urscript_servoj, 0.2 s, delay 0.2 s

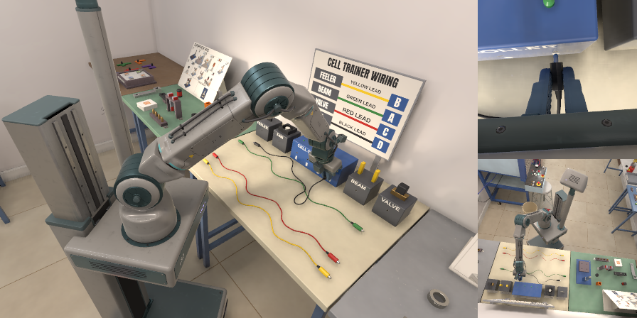R joints -16 47 26 93 -35 21 12, 589 378 904, 29 31 -90, 75 -67 1, 12. Torso joints 544. Base. Camera 383 -471 1555, -13 80 -59, 98 18 4
servoj([-0.2776, 0.8262, 0.4503, 1.6265, -0.6035, 0.3599, 0.2061])
rq_move(227)
set_torso([0.544])
set_base([0.000, 0.000, 0.0000])

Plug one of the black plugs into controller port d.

servoj([-0.2898, 0.8603, 0.4574, 1.5630, -0.5995, 0.3924, 0.1953])
rq_move(255)
set_base([0.000, 0.000, -0.0003])
